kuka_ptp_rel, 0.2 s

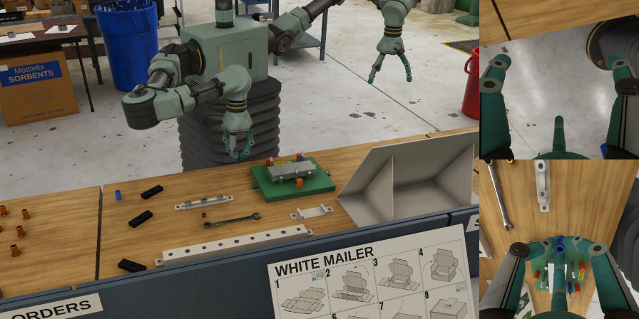R joints 88 45 -83 133 -133 123 94, 375 -191 127, 5 -7 -100, -66 75 -9, 11, tips 0 -12 146, 13 7 147, -12 7 147. L joints -10 121 5 106 -89 91 -100, 375 476 234, 0 0 -100, 0 -100 0, 142, tips 0 82 147, 71 -41 147, -71 -41 147. Torso joints 371. Base. Camera 1321 -791 788, -72 46 -52, 56 83 -3

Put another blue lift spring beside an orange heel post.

R: PTP_REL {A1 0.01, A2 -8.62, A3 -0.70, A4 -2.67, A5 -1.56, A6 1.27, A7 3.88}
R: GRIP(0.0)
R: SET_middle({middle_x -0.8, middle_y -1.6, middle_z -1.0})
L: PTP_REL {A1 0.07, A2 -0.02, A3 -0.04, A4 0.04, A5 -0.02, A6 0.01, A7 0.01}
